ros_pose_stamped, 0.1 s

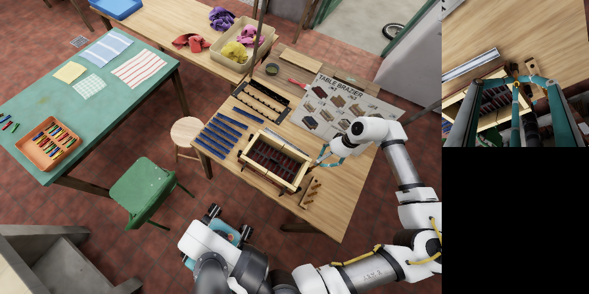R 592 -211 142, -11 4 -99, -88 -46 8, 8, tips 0 -8 199, 10 6 199, -10 6 199. Base. Camera 108 24 968, 34 22 -91, 53 -85 -1
pose: {position: {x: 0.5925, y: -0.2114, z: 0.1421}, orientation: {x: 0.853, y: -0.518, z: -0.058, w: 0.011}}
gripper: {position: 0.0080}
thumb: {thumb_x: 0.0000, thumb_y: -0.0082, thumb_z: 0.1986}
index: {index_x: 0.0101, index_y: 0.0063, index_z: 0.1988}
middle: {middle_x: -0.0095, middle_y: 0.0058, middle_z: 0.1990}
base: {forward: 0.0000, left: 0.0000, turn_left: 0.000}

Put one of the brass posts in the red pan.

pose: {position: {x: 0.5846, y: -0.2076, z: 0.1267}, orientation: {x: 0.855, y: -0.519, z: -0.014, w: 0.008}}
gripper: {position: 0.0068}
thumb: {thumb_x: 0.0000, thumb_y: 0.0068, thumb_z: 0.1932}
index: {index_x: -0.0095, index_y: -0.0055, index_z: 0.1901}
middle: {middle_x: 0.0095, middle_y: -0.0066, middle_z: 0.1903}
base: {forward: 0.0001, left: 0.0000, turn_left: 0.000}
